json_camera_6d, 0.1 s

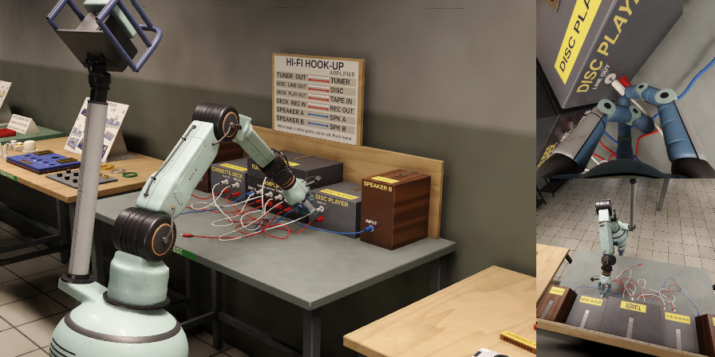R 151 107 2344, 56 61 56, -48 79 -38, 15, tips 0 29 102, 8 2 142, -8 2 142. Base. Camera 745, 0 -97 -24
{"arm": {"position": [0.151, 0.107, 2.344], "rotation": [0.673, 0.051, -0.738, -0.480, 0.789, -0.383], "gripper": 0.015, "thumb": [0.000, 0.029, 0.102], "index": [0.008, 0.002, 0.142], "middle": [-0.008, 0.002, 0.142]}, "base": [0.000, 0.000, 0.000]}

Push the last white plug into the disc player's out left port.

{"arm": {"position": [0.157, 0.102, 2.348], "rotation": [0.674, 0.054, -0.736, -0.485, 0.785, -0.386], "gripper": 0.000, "thumb": [0.000, 0.029, 0.103], "index": [-0.006, -0.002, 0.133], "middle": [0.005, -0.001, 0.134]}, "base": [0.000, 0.000, 0.000]}
